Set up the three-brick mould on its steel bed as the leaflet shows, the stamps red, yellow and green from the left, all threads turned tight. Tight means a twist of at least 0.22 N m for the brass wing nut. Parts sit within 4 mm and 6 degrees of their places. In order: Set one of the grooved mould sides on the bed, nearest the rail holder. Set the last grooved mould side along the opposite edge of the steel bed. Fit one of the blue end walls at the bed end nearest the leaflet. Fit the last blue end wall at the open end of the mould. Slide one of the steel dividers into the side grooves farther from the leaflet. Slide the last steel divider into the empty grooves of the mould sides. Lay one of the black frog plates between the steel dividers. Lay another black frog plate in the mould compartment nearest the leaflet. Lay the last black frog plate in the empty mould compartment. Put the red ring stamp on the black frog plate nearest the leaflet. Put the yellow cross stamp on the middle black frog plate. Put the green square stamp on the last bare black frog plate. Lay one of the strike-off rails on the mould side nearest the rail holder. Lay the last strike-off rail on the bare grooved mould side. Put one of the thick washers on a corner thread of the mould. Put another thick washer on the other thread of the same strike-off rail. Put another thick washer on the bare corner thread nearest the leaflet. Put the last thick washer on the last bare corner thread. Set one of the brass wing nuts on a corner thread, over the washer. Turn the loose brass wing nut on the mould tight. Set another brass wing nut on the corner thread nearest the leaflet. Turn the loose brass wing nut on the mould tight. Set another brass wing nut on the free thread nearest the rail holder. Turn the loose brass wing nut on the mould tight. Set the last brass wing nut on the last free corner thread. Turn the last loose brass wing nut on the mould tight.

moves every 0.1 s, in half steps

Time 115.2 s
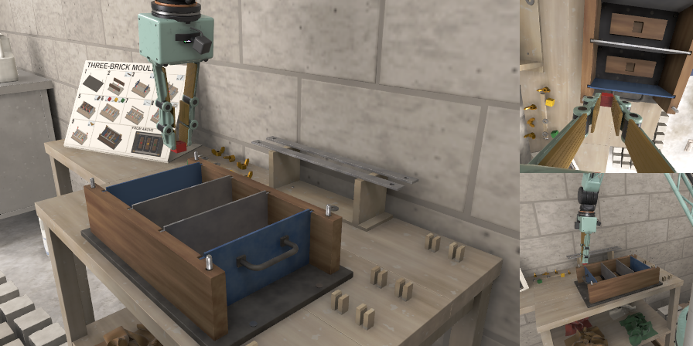C520 R456564479491599513422501437024e417392408

R490526390
R492552404
R494576425494498500500
R496592456
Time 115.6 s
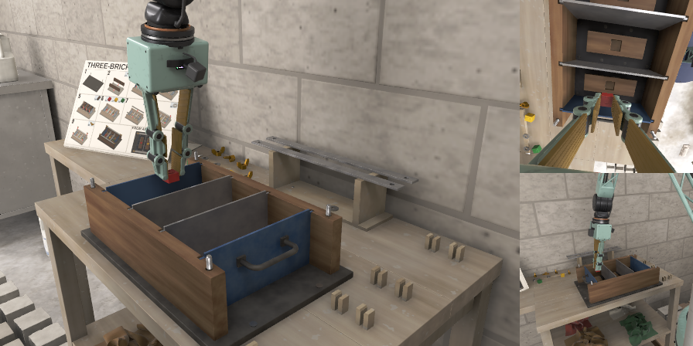C520 R455575461491599512423501436024e421390402

R499592482
R500570497
R500544500
R499518499
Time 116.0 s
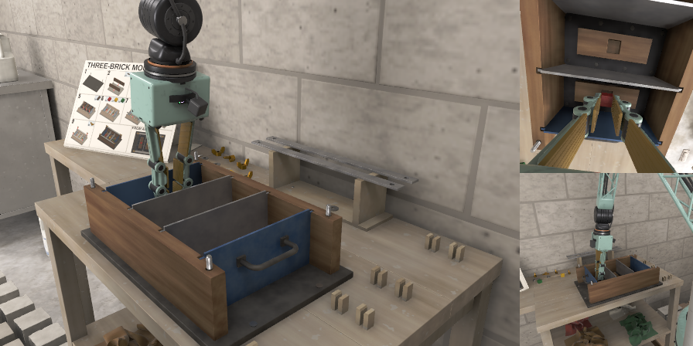C520 R455588460491599510423499436024e428398411

hold
hold
hold
R500502500
R500504500
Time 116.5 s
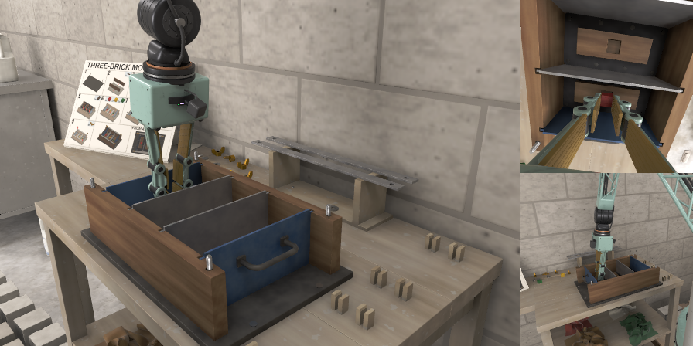C520 R454588460491599510423500436024e428399411

R500508500500498500500
R500510500
R501510501
R500510500
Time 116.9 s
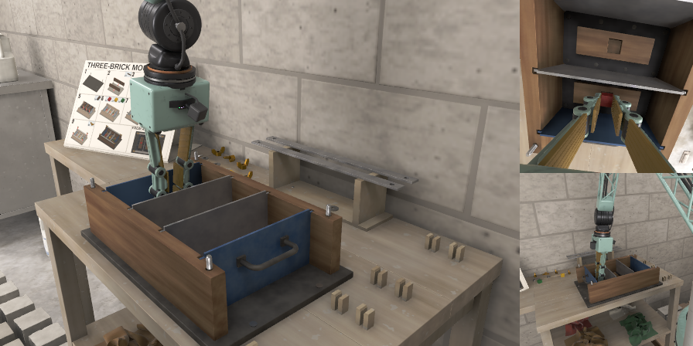C520 R454590460491599510424500435024e429400412

R500510500
R500510500
R500510500
hold
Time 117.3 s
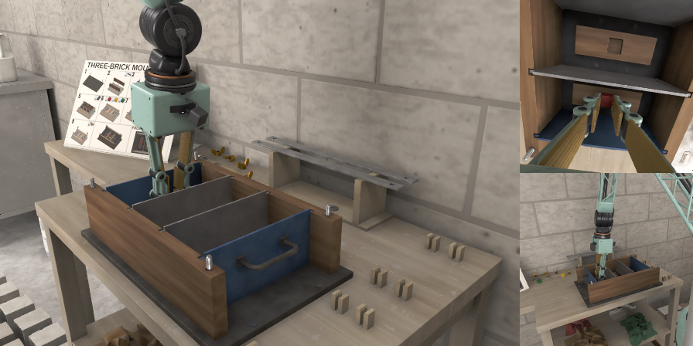C520 R455592460491599510424500435024e430401413

hold
hold
R500500500500500500510
hold
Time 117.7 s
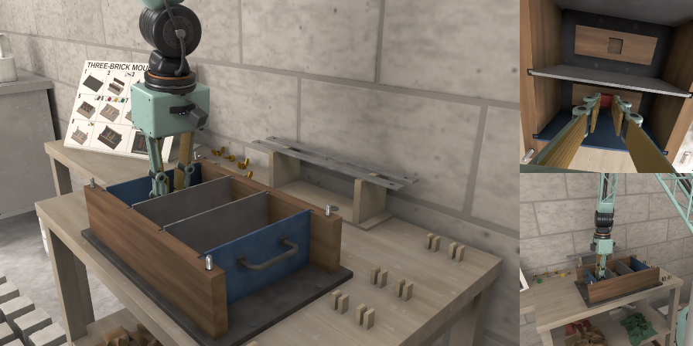C520 R454592460491599510424500435030e430401413

hold
hold
R500494500
R500482500
